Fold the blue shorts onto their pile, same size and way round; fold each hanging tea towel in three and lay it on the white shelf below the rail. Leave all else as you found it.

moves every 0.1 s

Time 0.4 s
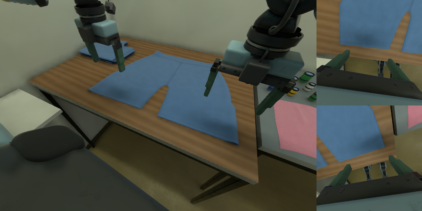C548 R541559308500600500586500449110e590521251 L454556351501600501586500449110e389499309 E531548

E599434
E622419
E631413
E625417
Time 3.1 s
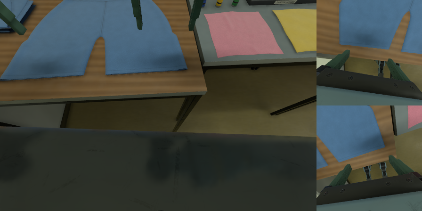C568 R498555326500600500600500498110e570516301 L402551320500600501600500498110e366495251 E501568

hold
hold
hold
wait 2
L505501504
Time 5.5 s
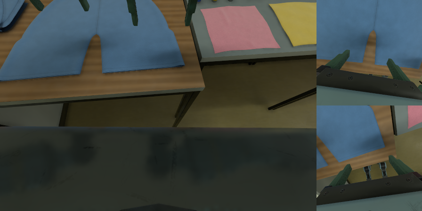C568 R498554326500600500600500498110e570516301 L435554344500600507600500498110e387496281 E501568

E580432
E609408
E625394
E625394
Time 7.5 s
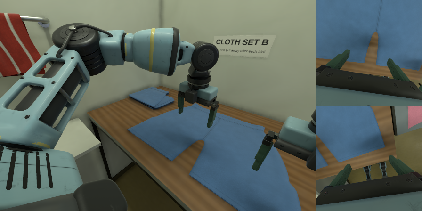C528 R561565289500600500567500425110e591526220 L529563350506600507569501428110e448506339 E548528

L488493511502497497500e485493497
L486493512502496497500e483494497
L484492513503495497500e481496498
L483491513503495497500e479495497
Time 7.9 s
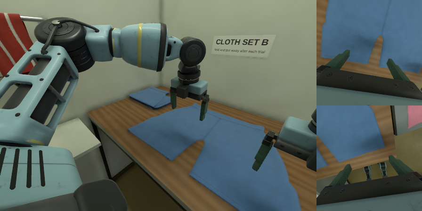C528 R561565289500600500567500425110e591526220 L523560356511599511573500432110e441503338 E548528

L481492513503495496500e478495496
L480492513502495496500e475497496
L478492514502494495500e474499496
L477493513502494495500e472500495
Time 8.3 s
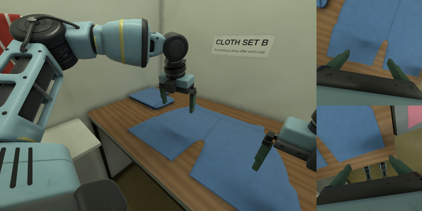C528 R561565289500600500567500425110e591527220 L514557362516597516579497438110e430502337 E548528

L477494512502494494500e471501494
L477495510501494493500e470503494
L477496509501494493500e469506494
L477498507500494493500e470509494
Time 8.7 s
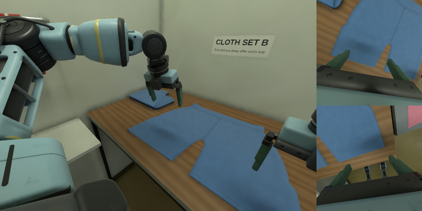C528 R561565289500600500567500425110e591527220 L503554366524595520583490446110e416504334 E548528

L479501505499494492500e469512494
L481502502499495491500e470514494
L484504500499496490500e471517494
L487505497498497490500e473520495
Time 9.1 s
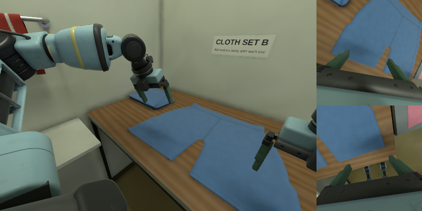C528 R561565289500600500567500425110e591526220 L495555368536591520585477452110e402510332 E548528

L491506495497498490500e475524497
L494506496497498489500e477529499
L495505499496499488500e479537501
L496504503496500488500
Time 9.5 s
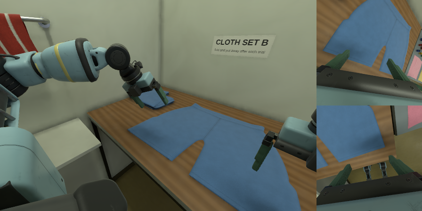C528 R561565289500600500567500425110e591527220 L492557366549585518582463456110e392524331 E548528

L497504507496500490500
L499504510496501491500
L503504510496502491500
L507506508496503491500e510549510
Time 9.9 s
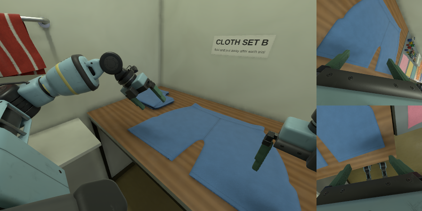C528 R561565289500600500567500425110e591527220 L491559370564576511572446458110e390544334 E548528

L510506507496504492500e517549511
L515506509496503492500e523545511
L520506515496501491500e528542510
L525509520496500491500e535539511
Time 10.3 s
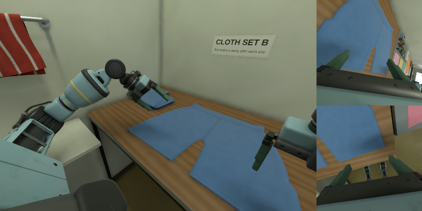C528 R561565289500600500567500425110e591526220 L498562375574568503563434459110e400564339 E548528

L530509523496499492500e541533511
L535509522496499493500e545527510
L540509518496500495500e548521509
L546509512496501496500e551516508
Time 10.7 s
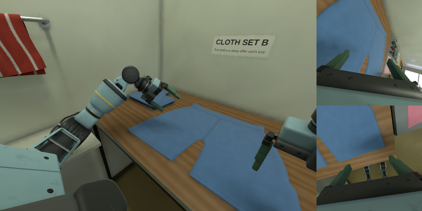C528 R561565289500600500567500425110e591526220 L513566384580560499555425463110e420577343 E548528

L550507506496502497500e553511506
L554504500497504498500e555505504
L556501494499505500500e555499502
L557498488500505501500e555495499
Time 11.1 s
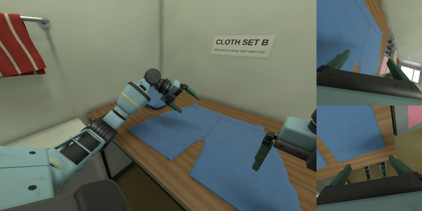C528 R561565289500600500567500425110e591526220 L533568384581557491551422464110e444579345 E548528

L558495483500506501500e554490497
L557492478501506502500e552487494
L554490474503507503500e550483492
L552488470504507504500e548479490
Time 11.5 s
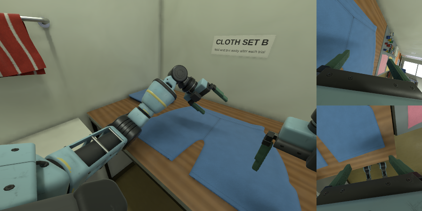C528 R561565289500600500567500425110e591526220 L562565374578561483550425457110e468573343 E548528

L548488469505506505500e544477488
L545489467507506506500e541476486
L541495467509505509500e539476483
L534504472511501513500
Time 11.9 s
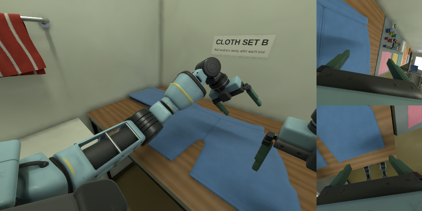C528 R561565289500600500567500425110e591526220 L582561360569570483553435445110e487563336 E548528

L524512482513497515500
L514518492513495515500
L507519500513493513500
L503517504513492512500
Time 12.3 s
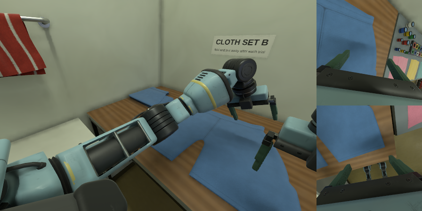C528 R561565289500600500567500425110e591526220 L589568355552585502568460439110e496556330 E548528

L501513505513493511500
L500510506512494509500
L499508507512494508500
L499506506511494507500
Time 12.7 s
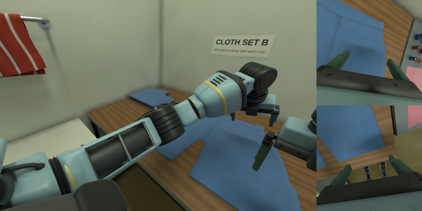C528 R561565289500600500567500425110e591526220 L589572357539590521578480441110e500554327 E548528

L499504505509495505500
L499502506508496504500
L499501505507496504500
L499500503506497503500
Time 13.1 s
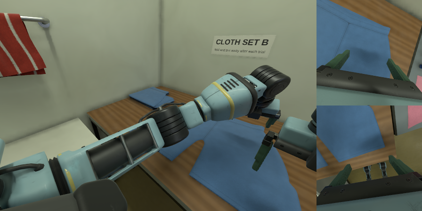C528 R561565289500600500567500425110e591526220 L589574360530588536583494445110e502553324 E548528

L499500503505498502500
L499500502503498501500
L500500501
L500500500501500500500
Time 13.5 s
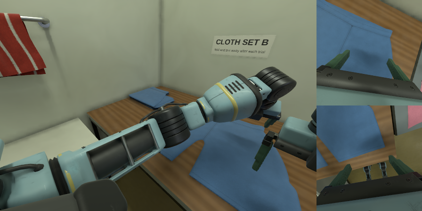C528 R561565289500600500567500425110e591526220 L589574361526587542585500448110e503552323 E548528

L500500500
hold
hold
hold
B501503499
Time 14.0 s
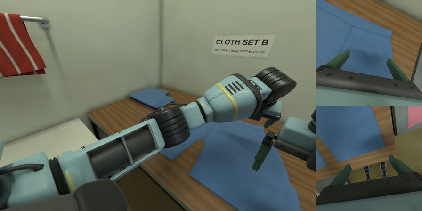C528 R561565289500600500567500425110e591526220 L589574361526586543585500448110e503553324 E548528

B502507497
B503511496
B504515495
B504518493
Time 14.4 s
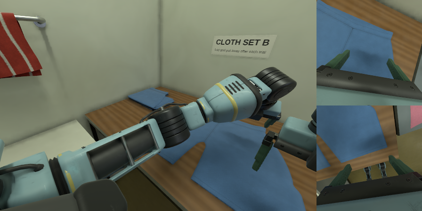C528 R561565289500600500567500425110e591526219 L589574361526586543585500448110e503553323 E548528

B505522491
B507525490
B508528489
B508531488
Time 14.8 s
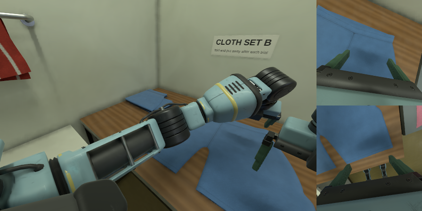C528 R561565289500600500567500425110e592526219 L589574361526586543585500448110e503553322 E548528

B509533487
B509534487
B510536486
B510537485
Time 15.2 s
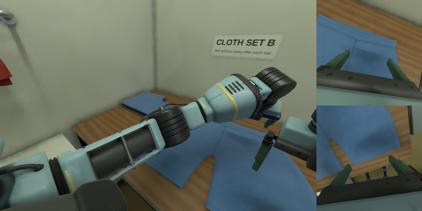C528 R561565289500600500567500425110e592526219 L589574361526586543585500448110e503553322 E548528

B510537485
B510538486
B510537486
B510536486
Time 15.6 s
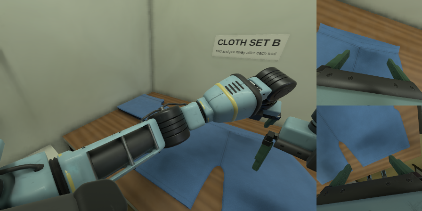C528 R561565289500600500567500425110e592526218 L589574361526586543585500448110e503553322 E548528

B509535486
B509534487
B508531488
B508528489
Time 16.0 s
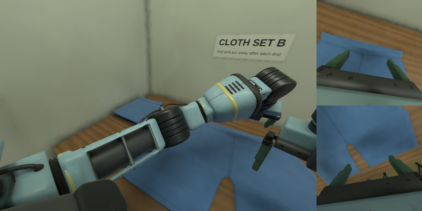C528 R561565289500600500567500425110e592526219 L589574361526586543585500448110e503553322 E548528

B507526490
B506523491
B505519492
B504515494
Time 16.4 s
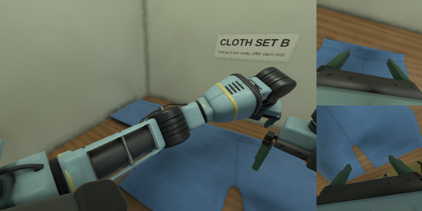C528 R561565289500600500567500425110e592526219 L589574361526586543585500448110e503553323 E548528

B503512495
B502508497
hold
hold
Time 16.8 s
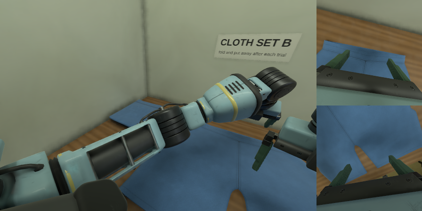C528 R561565289500600500567500425110e591526219 L589574361526586543585500448110e503553323 E548528

hold
hold
hold
E496501
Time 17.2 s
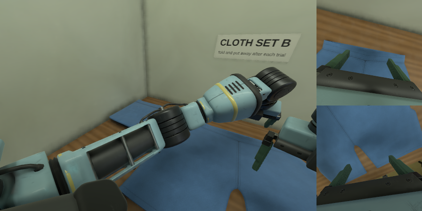C528 R561565289500600500567500425110e591526220 L589574361526586543585500448110e503553324 E548528

E477509
E446523
E413537
E391547
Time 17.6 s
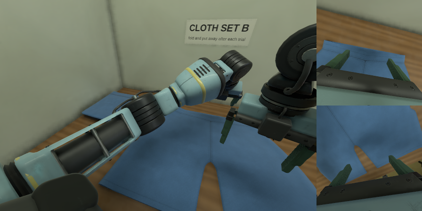C534 R545563304500600500583500444110e591525244 L554572381515586548595500470110e480551323 E534534

E385549
E398543
E427531
hold
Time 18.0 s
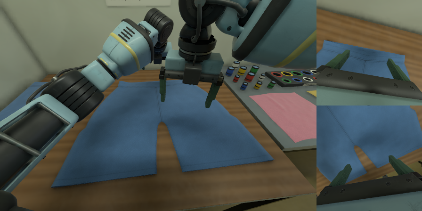C544 R512560319500600500598500482110e578522283 L489569393494586550599500511110e445548311 E510544

hold
hold
hold
hold
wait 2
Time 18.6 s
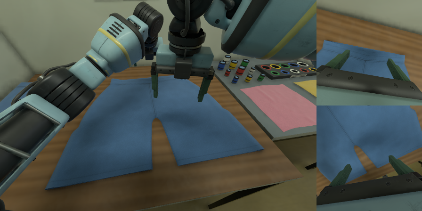C545 R509560320500600500599500486110e577521286 L484569393493586550599500515110e442548309 E508545

R498503496500499500500 L500501500
R496507492500497500500 L500503500
R494512487500494500500 L499505501
R492516482500492500500 L498506501500499500500
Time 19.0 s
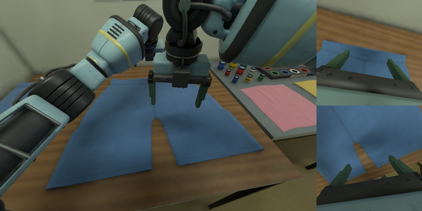C545 R507564315500600500600500492110e577523287 L484570393493586550599500515110e442548309 E508545

R490520478500491500500 L498508501
R489523476500491500500 L499509501
R489524476500491500500 L499510502
R490524477500491500500 L498511502500499500500
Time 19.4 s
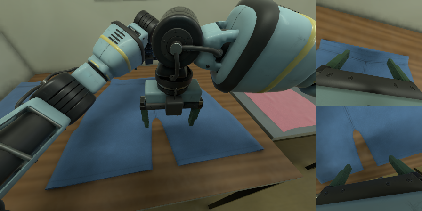C545 R503572306500600500600500504110e577528288 L483574394492586550599500515110e442550309 E508545

R491523481500493500500 L498512501
R494520485500495500500 L499512501
R496519489500496500500 L500513502
R498518492 L500516502
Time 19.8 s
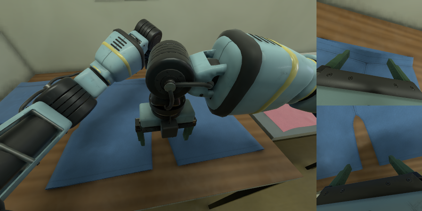C545 R500583299500600501599500514110e576533289 L483580395492586550599500516110e441553309 E508545

R499518494499498500500 L500518501
R499519495 L499520501
R499517496500499500500e501505500 L500520502
R499515496 L500518502
